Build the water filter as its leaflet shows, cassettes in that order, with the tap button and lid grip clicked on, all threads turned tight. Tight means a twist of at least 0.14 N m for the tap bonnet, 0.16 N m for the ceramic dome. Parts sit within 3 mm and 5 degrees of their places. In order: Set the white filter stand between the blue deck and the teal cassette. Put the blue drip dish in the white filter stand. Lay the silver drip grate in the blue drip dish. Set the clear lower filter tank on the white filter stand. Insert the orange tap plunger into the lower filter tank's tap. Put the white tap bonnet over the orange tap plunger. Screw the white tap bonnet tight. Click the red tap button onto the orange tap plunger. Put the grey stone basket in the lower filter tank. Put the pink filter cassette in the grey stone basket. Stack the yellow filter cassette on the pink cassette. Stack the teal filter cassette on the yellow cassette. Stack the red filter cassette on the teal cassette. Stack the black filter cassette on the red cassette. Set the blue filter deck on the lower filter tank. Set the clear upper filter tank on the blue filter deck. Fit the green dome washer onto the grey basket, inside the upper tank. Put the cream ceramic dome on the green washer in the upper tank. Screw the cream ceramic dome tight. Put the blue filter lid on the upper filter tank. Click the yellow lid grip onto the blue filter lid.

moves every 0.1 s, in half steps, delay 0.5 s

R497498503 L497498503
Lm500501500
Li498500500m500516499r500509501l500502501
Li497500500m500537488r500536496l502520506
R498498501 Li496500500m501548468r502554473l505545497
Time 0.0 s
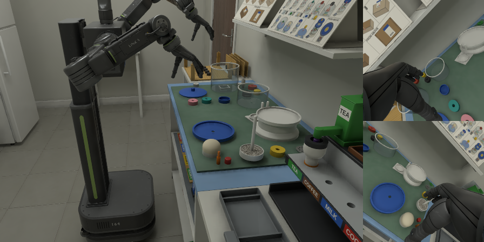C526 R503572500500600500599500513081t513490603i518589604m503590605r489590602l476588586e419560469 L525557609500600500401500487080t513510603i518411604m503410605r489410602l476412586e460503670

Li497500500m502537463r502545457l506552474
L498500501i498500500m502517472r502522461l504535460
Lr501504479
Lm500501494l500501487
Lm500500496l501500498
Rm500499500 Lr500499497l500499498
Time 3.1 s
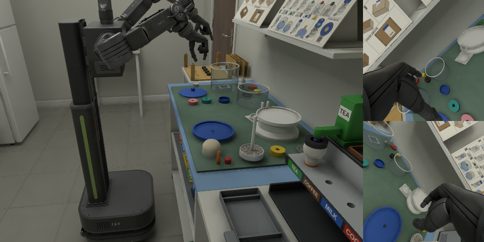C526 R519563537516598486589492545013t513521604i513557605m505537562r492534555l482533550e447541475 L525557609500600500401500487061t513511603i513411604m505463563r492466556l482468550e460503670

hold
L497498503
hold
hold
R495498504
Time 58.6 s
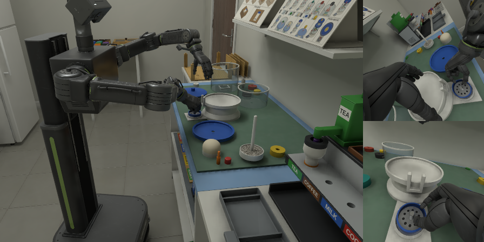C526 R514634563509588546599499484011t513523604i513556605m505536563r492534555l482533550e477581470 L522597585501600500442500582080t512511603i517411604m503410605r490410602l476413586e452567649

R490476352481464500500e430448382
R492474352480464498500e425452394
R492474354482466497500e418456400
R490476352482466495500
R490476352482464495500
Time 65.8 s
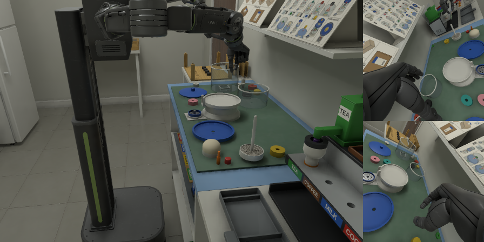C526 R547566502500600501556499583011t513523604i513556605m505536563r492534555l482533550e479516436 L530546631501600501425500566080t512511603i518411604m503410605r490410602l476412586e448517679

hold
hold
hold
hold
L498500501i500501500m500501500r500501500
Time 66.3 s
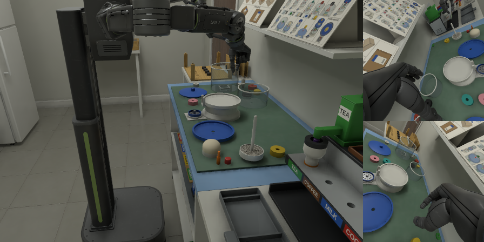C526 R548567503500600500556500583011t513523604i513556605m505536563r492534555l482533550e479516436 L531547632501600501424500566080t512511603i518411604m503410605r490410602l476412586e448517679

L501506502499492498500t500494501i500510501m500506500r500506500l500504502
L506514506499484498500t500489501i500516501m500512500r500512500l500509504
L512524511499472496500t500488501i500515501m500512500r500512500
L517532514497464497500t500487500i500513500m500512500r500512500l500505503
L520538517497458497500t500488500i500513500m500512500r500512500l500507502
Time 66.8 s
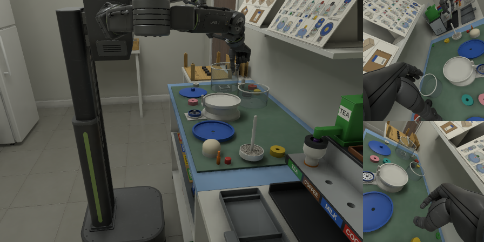C526 R549567503500600500556500583011t513523604i513556605m505536563r492534555l482533550e479516436 L532547632501600501425500566080t512511603i518411604m503410605r490411602l476412586e448517679

L522542518498454494500t500488500i500511500m500512500r500512500l501511502
L525544519498450494500t500488500i500505500m500512500r500511500l501515501
L525546519498448494500t500498500m501500500r500506500
L527546519498448494500t501494500i500504500m500500499r500504500
L527548519500448494500t500498500i500501500m500503500
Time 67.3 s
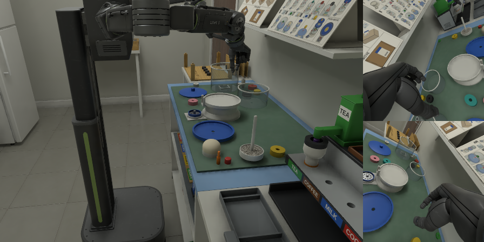C526 R549567503500600500556500583011t513523604i513556605m505536563r492534555l482533550e479516436 L535552634502600500414502551051t512494604i517433605m503427605r490428602l476422590e448518679

L527548519500448494500t500498500m500502500
L525546519500448494500t500493499i500503499m500504500
L525546519500448492500t500499500i500499500m500502500e527508492
L525546519502448493500t500496499i500502500m500501500e536506487
L527546519502448493500t500502500i500498500m500501500
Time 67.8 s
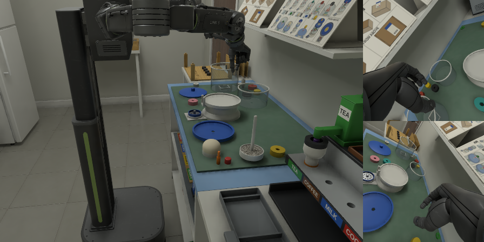C526 R549567503500600500556500583011t513523604i513556605m505536563r492534555l482533550e479516436 L540561638505600500402505519033t513484605i517440605m503435605r490438602l477437591e449520679

L527546521502448493500i500499500
L527546519502448493500
L527546519502448493500
L527548519505448494500
L527548519505448494500
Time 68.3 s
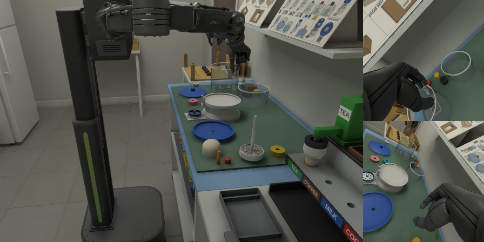C526 R548567503500600500556500583011t513523604i513556605m505536563r492534555l482533550e479516436 L546571642509600503402509484028t513480604i517441605m503439605r490439602l477437591e454522677

L527548519505448494500
L527548519505448494500
L527546519505448494500e562508458
L527546519505448496500e566498450
L525546519505448496500e572486442
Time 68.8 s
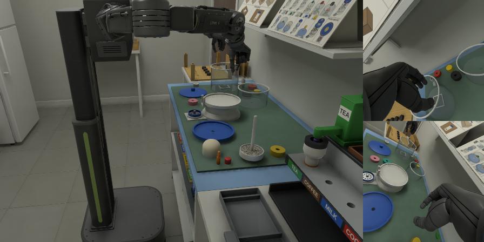C526 R549567503500600500556500583011t513523604i513556605m505536563r492534555l482533550e479516436 L552580646511599508414513451030t513482604i517439605m503439605r490439602l477437591e464526673

L527546519505448496500e572488436
Re503500501 L527546519505448496500e574492427
L527544519505450496500e572502423
L525540519506454498500e569508420
L522536518506458498500e558514423
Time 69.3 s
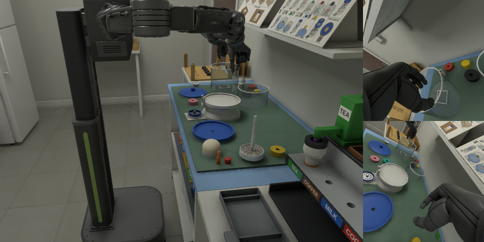C526 R549567503500600500556500583011t513523604i513556605m505536563r492534555l482533550e479516436 L558590650509599514437516424030t513482604i517439605m503439605r490439602l477437591e476528664

L519530515506464498500e549518428
L514524510506470498500e537522438
L508514506e526518456
L503508503502490499500
hold
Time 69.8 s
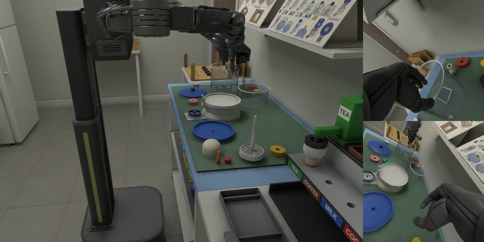C526 R549567503500600500556500583011t513523604i513556605m505536563r492534555l482533550e479516436 L563599654505598519465520408030t513482604i517439605m503439605r490439602l477437591e488527650

hold
L496498501
hold
hold
L496516501
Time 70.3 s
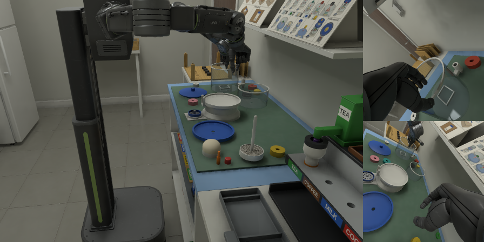C526 R549567503500600500556500583011t513523604i513556605m505536563r492534555l482533550e479516436 L565602655503597522478522405030t513482604i517439605m503439605r490439602l477437591e493530642

L497536503499500498500
L497558503
L498570501
L498572501
L497568499
L496556501
L496544501t500498500i500502500m500502500r500503500l500503500
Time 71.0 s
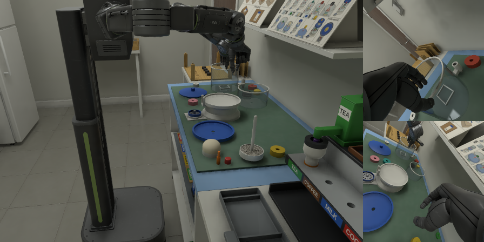C526 R549567503500600500556500583011t513523604i513556605m505536563r492534555l482533550e479516436 L565605656503597522478522405030t513482604i517439605m503439605r490439602l477437591e493533641

L496528501t500496500i500504500m500504500r500505500l500505500
Lm500504500l500505500
Lt500496500i500504500m500504500r500505500l500505500
Lt500497500i500504500m500504500r500505500l500505500
L496500501t500497500i500504500m500504500r500505500l500505500
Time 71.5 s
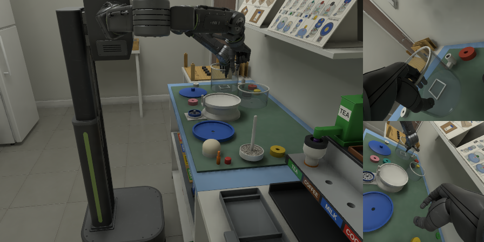C526 R549567503500600500556500583011t513523604i513556605m505536563r492534555l482533550e479516436 L566619655503597522478522405030t513482604i517439605m503439605r490439602l477437591e494543636

Lt500497500i500504500m500504500r500505500l500505500
Lt500497500i500504500m500504500r500505500l500504500
Lt500497500i500504500m500504500r500505500l500504500
Lt500496500i500504500m500504500r500505500l500505500
Lt500496500i500505500m500505500r500505500
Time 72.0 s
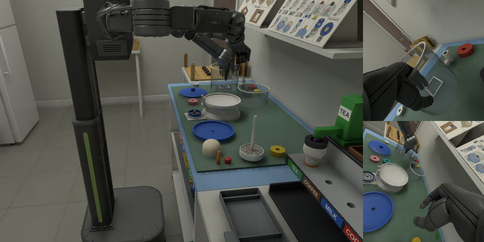C526 R549567503500600500556500583011t513523604i513556605m505536563r492534555l482533550e479516436 L565621656504597522478522405019t513477604i517445605m504445605r490446602l477445592e494544635

Lt500496500i500505500m500505500r500505500l500505500
Lt500496500i500505500m500505500l500499500
Lt500496500i500505500m500505500
Lt500496499i500502499m500500499r500503500l500501500
Lt501486494i500507496m500502498r500503499l500501500
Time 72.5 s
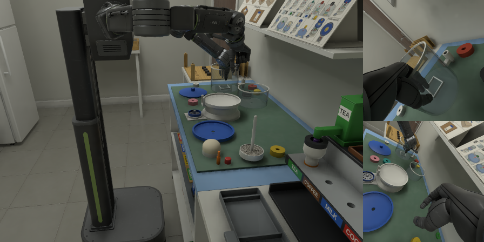C526 R549567503500600500556500583011t513523604i513556605m505536563r492534555l482533550e479516436 L565622656504597522478522405008t513472604i517451605m504451605r490454602l477452592e494544635

Lt502478489i499513493m500503497r500504498
L497496499t503475488i499513493m500504498r501505497l500502499
L496480499498504501500i498514493m500505498
L492464496498510501500e498460526
L487450493498520501500t501477489
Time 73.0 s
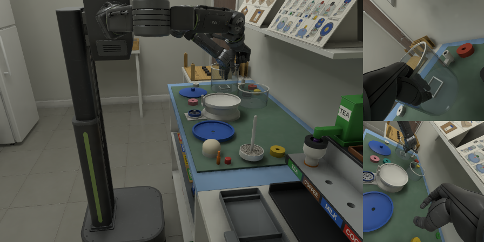C526 R549567503500600500556500583011t513523604i513556605m505536563r492534555l482533550e479516436 L565622656504597522478522405001t513470605i518455606m504457605r490458603l477453592e494544635

L482446491500530500500m501502499r500503499
L477446488502540499500t498475488i493513493r500502499
L472444484502548499500
L467444483502550499500i494514493r501503498l501501500
L467444481500552500500e451456570
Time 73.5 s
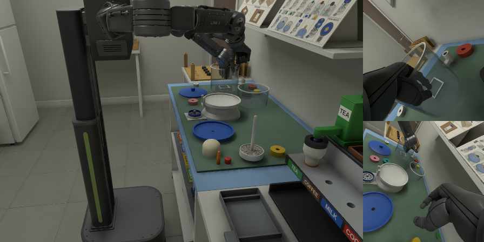C526 R549567503500600500556500583011t513523604i513556605m505536563r492534555l482533550e479516436 L565619655504598521475521405000t516469604i523457605m503459603r490459602l477454591e493540639

L469444480500552500500e446468567
L469444480502554499500e438480570
L469444482502554499500e437482561
L469444482502554499500e436490558
L469444482502552499500e433494554
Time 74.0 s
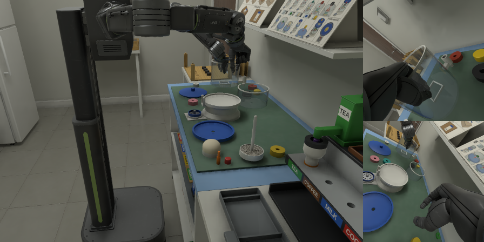C526 R549567503500600500556500583011t513523604i513556605m505536563r492534555l482533550e479516436 L561609653509598519450521416000t514468604i518456605m504459603r490460602l477455591e486528653

L471442482501552497500e435492547
L471442482501552497500e434482544
L471444480501554497500e442480535
L471444480501554497500e439478534
L471446480501554497500
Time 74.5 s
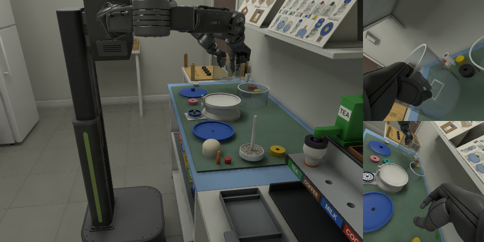C526 R549567503500600500556500583011t513523604i513556605m505536563r492534555l482533550e479516436 L555599649514598514423520439000t515468604i520457605m504459603r490459602l478454591e473524666

L470446478501552497500
L472448477501552497500e445492524
L473448473501552497500i496515492r500502499
L474448470501554497500
L475450468501554497500e466490511
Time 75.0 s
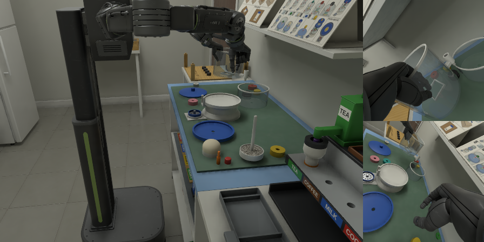C526 R549567503500600500556500583011t513523604i513556605m505536563r492534555l482533550e479516436 L550589645518598508407520470000t515468604i520457605m504459603r490459602l478454591e461520674

L479452465501554496500t499476489i499514494m500503499e471494509
L481456460499552496500e481494506
L484460455499552496500e490500503
L486466450499552498500i501512494m500503498r500503499l499500500e502498499
L490474447499554498500e511496496
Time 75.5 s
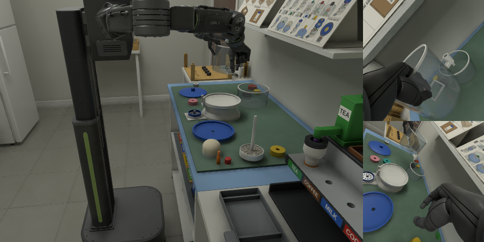C526 R549567503500600500556500583011t513523604i513556605m505536563r492534555l482533550e479516436 L545580640520598502402519505000t514468604i517457605m504459603r490459602l478454591e451518678

L495482443499554498500e526492490
L501490441499554496500
L505498442499552496500
L507504443499552496500
L510510445499554496500
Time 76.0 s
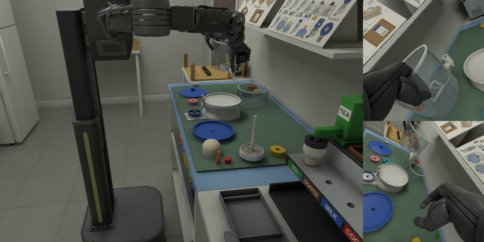C526 R549567503500600500556500583011t513523604i513556605m505536563r492534555l482533550e479516436 L542573631519598495410520539000t513468604i514457605m504459604r490459602l477454591e449517679

L511516446499554496500
L512520446499554496500
L513522448499554496500
L512524450497552497500
L510528453497552497500r501504498l499500500
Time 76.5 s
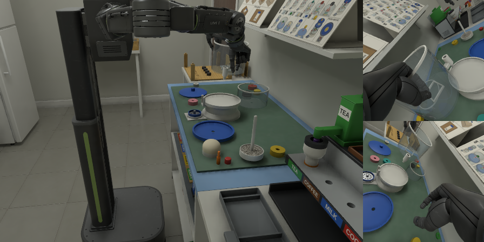C526 R549567503500600500556500583011t513523604i513556605m505536563r492534555l482533550e479516436 L542573620516598489430519569000t513468604i514457604m504459603r489459602l477454591e457518676

L511532455497552497500e560538458
L510536457497552497500e566538450
L509540462497552497500e565538446
L506542467497552497500e562540443
L505544475497548497500e552538446
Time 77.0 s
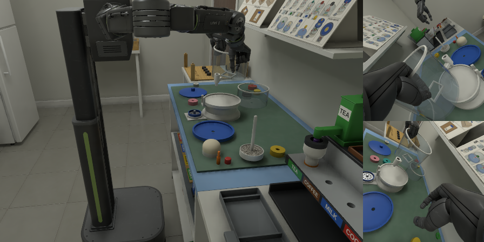C526 R549567503500600500556500583011t513523604i513556605m505536563r492534555l482533550e479516436 L545578610511598484459519589000t513468604i514457604m504459603r489459602l477454591e468525670

L503540482497544497500
L501536489497536497500
L498530494497530499500
L497518497499520498500t499476488i502513494r501503499l501501500
L496510499
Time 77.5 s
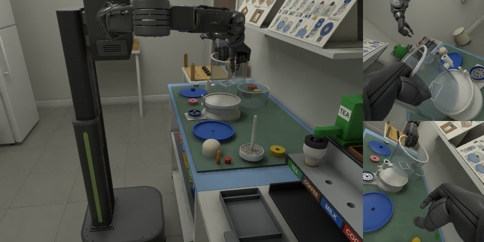C526 R549567503500600500556500583011t513523604i513556605m505536563r492534555l482533550e479516436 L547586602506598480493520598000t513468604i514457604m504459603r489460602l476454591e480532660

hold
Li497511495
hold
hold
hold
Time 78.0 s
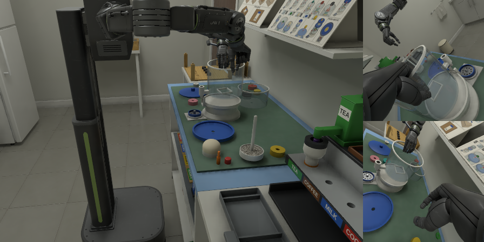C526 R549567503500600500556500583011t513523604i513556605m505536563r492534555l482533550e479516436 L548593600502598479515520597000t513468604i518456605m504459603r490459602l476454592e485537653

L496494501496500501500i500513494
hold
hold
hold
hold
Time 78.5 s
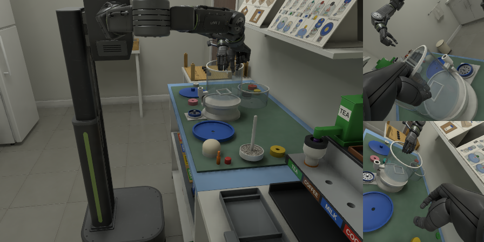C526 R549567503500600500556500583011t513523604i513556605m505536563r492534555l482533550e479516436 L548593600502598480516520597000t513468604i516456605m504459603r490460602l477455592e485537653

L498498501494504500500
L497500499490510503500i500512495l499501500
L499502498487514504500
L499504498487514504500
L499506498489510504500
L497508499
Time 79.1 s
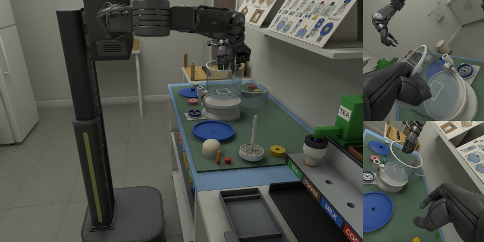C526 R549567503500600500556500583011t513523604i513556605m505536563r492534555l482533550e479516436 L548593600501598479516520597000t513468604i517456605m504459603r490460602l477455592e485537653

L496510499
L494510502
L494510502
L496510501
L496510501
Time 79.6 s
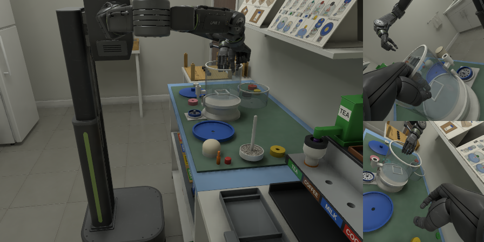C526 R549567503500600500556500583011t513523604i513556605m505536563r492534555l482533550e479516436 L548595599497596473523527594000t513468604i518456605m504459603r490460602l476455592e488540648

L496510501
L496510501
L496510501
L496510501
L496510501
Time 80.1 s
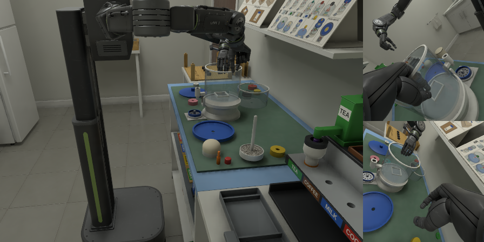C526 R549567503500600500556500583011t513523604i513556605m505536563r492534555l482533550e479516436 L548598599497596473523527593000t513468604i518456605m504459603r490460602l476455592e488542647

L496510501
L496510501
L496510499
L496510499t498476489l500502500
hold
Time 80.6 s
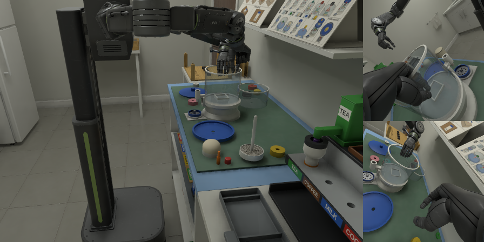C526 R549567503500600500556500583011t513523604i513556605m505536563r492534555l482533550e479516436 L548601599497596473523527593000t513468604i518456605m504459603r490460602l476455592e488544646

L496502501
hold
hold
Ll501502499
hold
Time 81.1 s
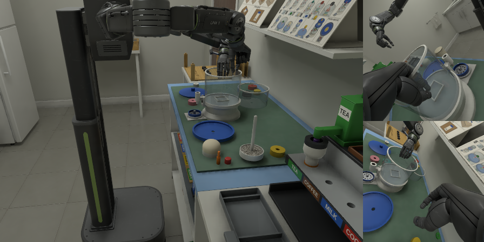C526 R549567503500600500556500583011t513523604i513556605m505536563r492534555l482533550e479516436 L548603599497596473523527593000t513468604i518456605m504459603r490460602l476456592e489545645

L496502501500500500500t498482492i499509496m500502499
L496500501t499494498i499503499m500501500r500501500l499500500
Lt500501500i500499500m500499500r500499500l499499500
Lt500501500i500499500r500498500l500498500
Lt500502500i500498500m500498500r500498500l499498500
Lt499502500i500498500m500497500r500497500l499497500
Lt499505500i500493500m500492501r500493500l500492500
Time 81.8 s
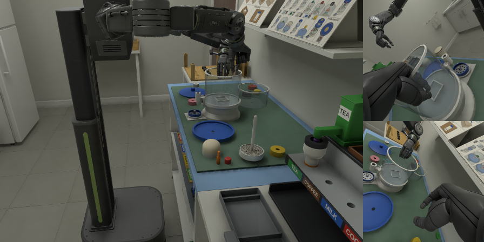C526 R549567503500600500556500583011t513523604i513556605m505536563r492534555l482533550e479516436 L548603599497596473523527594000t513469604i518456605m504459604r490460602l476456592e489545645

L496498501t499508500i500489499m500489501r500485501l501488500
Lt499505500i500488499m500490501r500488500l500490500
Li500493500l501494500
Li500499501m500497501
Ll501500500
Li500503500
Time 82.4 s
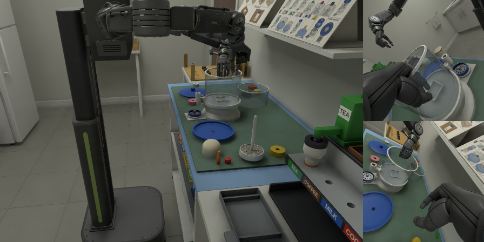C526 R549567503500600500556500583011t513523604i513556605m505536563r492534555l482533550e479516436 L548603599497596473523527594008t513473604i518451605m504453604r490454602l476450592e489545645

L498494501
L498478501e503486501
L498454501e501472510
L496426501e498458520
L495404504500498500500e494450527
L491404511502486499500e480448544
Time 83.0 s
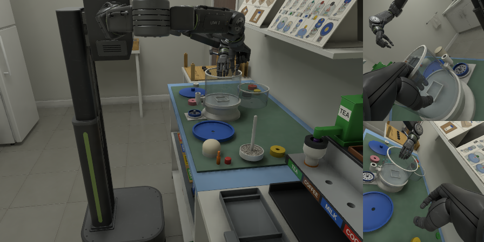C526 R549567503500600500556500583011t513523604i513556605m505536563r492534555l482533550e479516436 L548603599497596473523527593020t512477604i518444605m504445605r490444602l477442592e488545645

L485414519506474500500
L478432530509462501500
L471446541511454501500
L467456548511452501500
L466462552511450501500
